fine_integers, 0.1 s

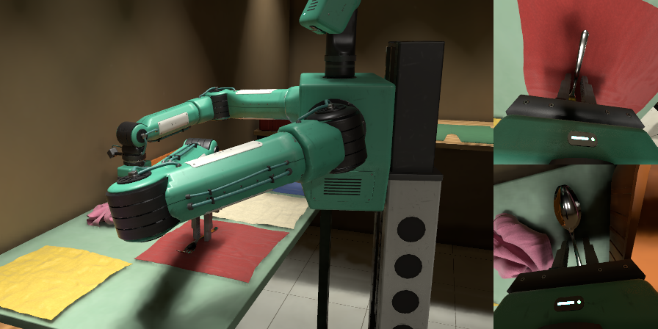R 629 -122 12, 0 1 -100, -27 -96 -1, 29. L 383 105 15, 1 0 -100, -96 27 -1, 20. Base. Camera 139 1194 489, 12 -96 -26, -99 -12 -1
62878,-12162,1217,-31068,4214,-25,2898,38287,10493,1539,-18904,24995,-110,1961,0,0,0

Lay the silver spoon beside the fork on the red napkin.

62888,-12210,1220,-31062,4209,-35,2498,38283,10490,1548,-18900,24990,-109,1961,1,0,0
